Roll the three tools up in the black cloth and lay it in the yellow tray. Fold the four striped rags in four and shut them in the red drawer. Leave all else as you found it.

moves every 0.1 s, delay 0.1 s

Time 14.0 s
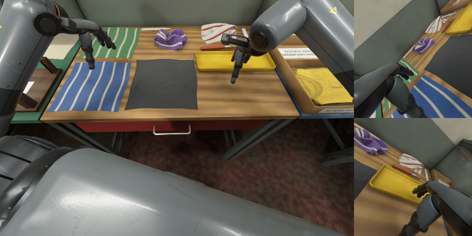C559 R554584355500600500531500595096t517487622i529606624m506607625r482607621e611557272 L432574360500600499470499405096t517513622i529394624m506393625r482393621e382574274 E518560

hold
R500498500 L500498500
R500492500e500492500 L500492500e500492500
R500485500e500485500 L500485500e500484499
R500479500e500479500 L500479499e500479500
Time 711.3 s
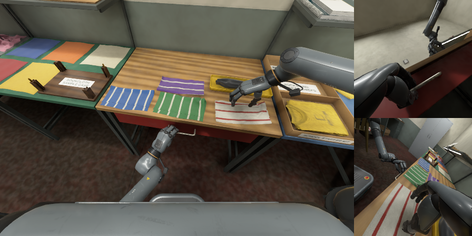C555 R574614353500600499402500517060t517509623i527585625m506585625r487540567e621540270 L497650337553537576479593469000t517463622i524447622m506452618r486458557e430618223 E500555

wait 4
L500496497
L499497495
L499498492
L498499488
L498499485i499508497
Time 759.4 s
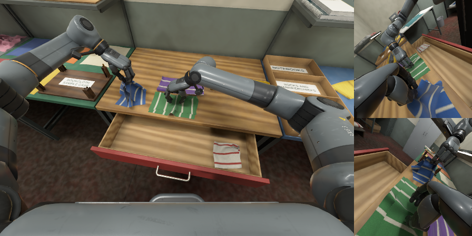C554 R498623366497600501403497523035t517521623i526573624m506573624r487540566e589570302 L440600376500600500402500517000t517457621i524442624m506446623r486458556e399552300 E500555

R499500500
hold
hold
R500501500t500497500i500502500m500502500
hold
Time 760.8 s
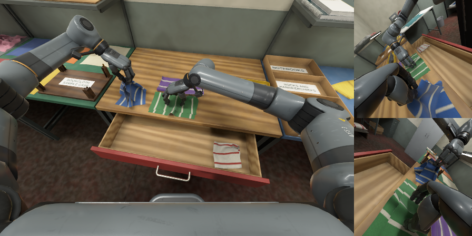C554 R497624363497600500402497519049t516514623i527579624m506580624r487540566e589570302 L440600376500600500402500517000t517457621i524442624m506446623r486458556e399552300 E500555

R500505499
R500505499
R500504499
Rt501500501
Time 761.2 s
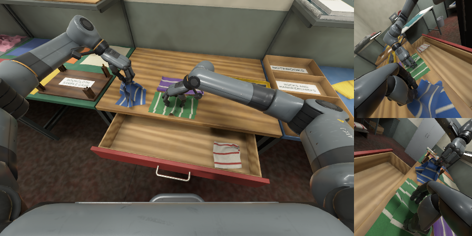C554 R497625362497600501402497519050t516514623i527579624m506580624r487540566e589571302 L440600376500600500402500517000t517457621i524442624m506446623r486458556e399552300 E500555

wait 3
Rt501499500
R500505499500500501500
hold
Rt502500500
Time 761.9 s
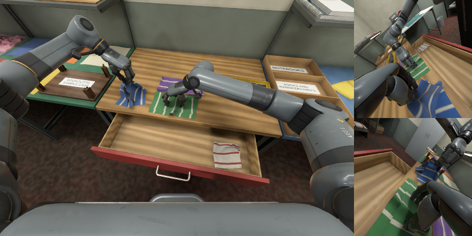C554 R497625362498600501402497519050t516513623i527579624m506580624r487540566e589571302 L440600376500600500402500517000t517457621i524442624m506446623r486458556e399552301 E500555

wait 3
R501504499499500500500t502500501
hold
R500504499
hold
Rt502499500
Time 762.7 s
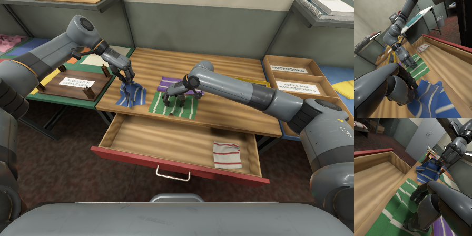C554 R497625362498600501402498519049t517514624i527579624m506580624r487540566e589571302 L440600376500600500402500517000t517457621i524442624m506446623r486458556e399552300 E500555

Rt501500500
R500505499t501504499i500498500m500498499
Rt500502500m500498500
R499504499t500504500
Rt501510499i500496500m500496500r500500497
R498504500t501501500i500500501m500500501r500500501 L499501500
R498504500t501507500i500497500m500497500r500500499
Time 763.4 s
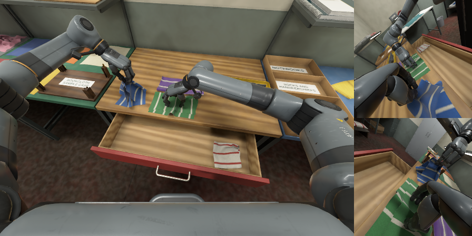C554 R497625362498600501402498519043t516517623i526576624m506577624r487541565e589571302 L440600376500600500402500517000t517457621i524442624m506446623r486458556e399552301 E500555

R498504500t500501500i500499500r500500502
R498504500t501506499i500497499m500497499r500500501
Rt501513498i500494499m500494498r500500498 L500500501
R498504500t501514498i500494499
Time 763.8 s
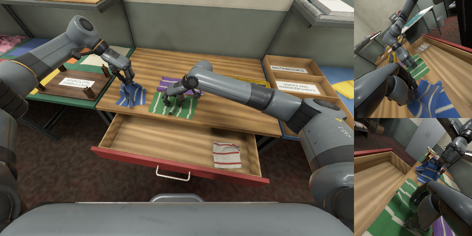C554 R496625362498600501402498519039t516519623i526574624m506574624r487540567e588571302 L439600376500600500402500517000t517457621i524442624m506446623r486458556e398552300 E500555

Rt500501501i500499501m500499501r500500501
Rt500500501i500500501m500499501r500500501
Rt501507499i500496499m500496499r500500498
Rt501508499i500494499m500494499 L501500501
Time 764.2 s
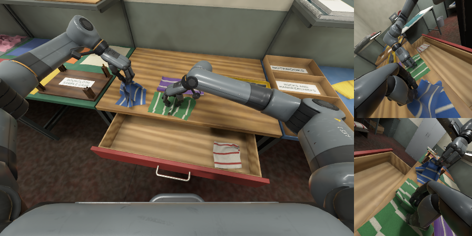C554 R495625362498600501402498519027t517527622i526570625m506570624r487540566e588571302 L439600376500600500402500517000t517457621i524442624m506446623r486458556e399552300 E500555

Rt501505500i500497500m500497500r500500497
Rt500499501r500500497
hold
Rt500497501i500499500m500499501r500501498
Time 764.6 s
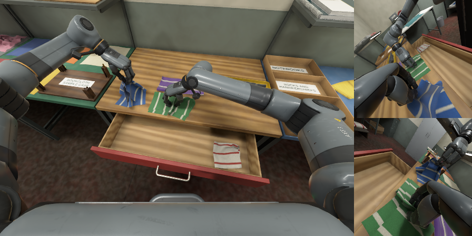C554 R495626362498600501402498519017t517532622i525566624m506566623r487540561e588571302 L440600376500600500402500517000t517457621i524442624m506446623r486458556e399552301 E500555

Rt500497501
R500503500500500501500t500496501i500501500m500501500r500500501
Rt500495501m500502500r500499504
R500503500500500501500t500494501i500503500m500503500r500500506
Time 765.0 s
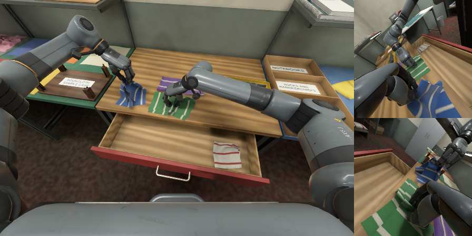C554 R495625362497600501402497519018t517531622i525566624m506566624r487541561e588571302 L440600376500600500402500517000t517457621i524442624m506446623r486458556e399552301 E500555

R499503500500500502500t500496501m500501500r500500505
Rt499496501i500499500m500499500
R500504500500500501500t499499501i500499500
R500504500500500501500t500500501i500497501m500497501
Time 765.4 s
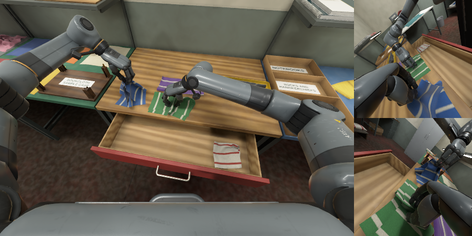C554 R494625362495600501402495519022t517529623i525567624m506567624r487541567e588572302 L440600376500600500402500517000t517457621i524442624m506446623r486458556e399552301 E500555

Rt500501500i500501500m500499500
R500505500500500501500t501508498i500497499m500496499r500500498
R499505500t500503500i500495500m500495500r500499500
R498504500499500501500i500497501 L499501500
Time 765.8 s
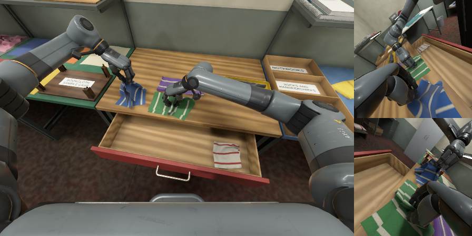C554 R494625363494600502402494519015t517533622i525565624m506564624r487541566e588572302 L440600376500600500402500517000t517457621i524442624m506446623r486458556e399552301 E500555

Rt500500501i500497500m500496500r500500501
R499504500500500501500t500502501i500496500
Rt500503499i500497499m500498499
Rt501511497i499494498m500494498r500500497
